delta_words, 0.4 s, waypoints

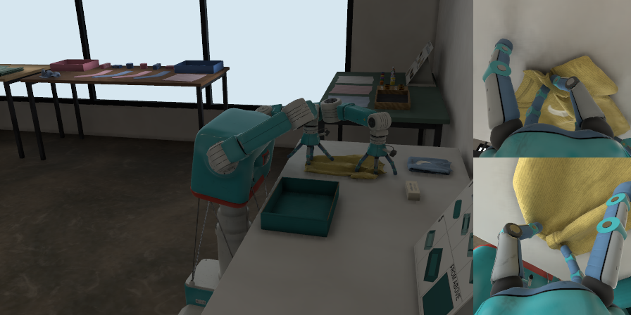R 287 752 1921, 0 100 -1, -31 -1 -95, 45, tips 0 -29 123, 95 0 110, 0 30 123, -93 0 111. L 537 765 1797, 0 100 1, -31 1 -95, 1, tips 0 5 123, 75 0 122, 0 -9 123, -75 0 122. Base. Camera 781, -1 35 94, 100 4 0

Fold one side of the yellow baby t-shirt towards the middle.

R left 2 up 14 near 8 tipaway 0 close 1t500500500i503500498m500499500r497500497 L right 0 tipaway 0t500477483i501500500m500531476r500500500 B500500499
